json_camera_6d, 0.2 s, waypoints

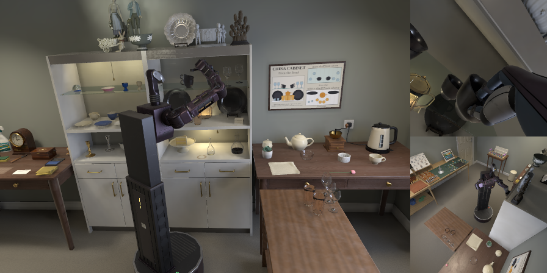R 16 -448 2060, 23 58 78, 16 -82 56, 0, tips 13 31 104, 17 43 106, 4 40 104, -11 43 102, -23 52 91. Base. Camera 1790, -6 -94 -35
{"arm": {"position": [0.016, -0.448, 2.060], "rotation": [-0.959, 0.005, 0.283, 0.160, -0.816, 0.556], "gripper": 0.000, "thumb": [0.013, 0.031, 0.104], "index": [0.017, 0.043, 0.106], "middle": [0.004, 0.040, 0.104], "ring": [-0.011, 0.043, 0.102], "little": [-0.023, 0.052, 0.091]}, "base": [0.000, 0.000, 0.000]}

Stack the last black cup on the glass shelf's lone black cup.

{"arm": {"position": [0.022, -0.472, 2.125], "rotation": [-0.958, 0.009, 0.286, 0.156, -0.821, 0.548], "gripper": 0.001, "thumb": [0.008, 0.060, 0.088], "index": [0.015, 0.024, 0.096], "middle": [0.004, 0.030, 0.098], "ring": [-0.010, 0.038, 0.101], "little": [-0.023, 0.053, 0.091]}, "base": [0.000, 0.000, 0.000]}
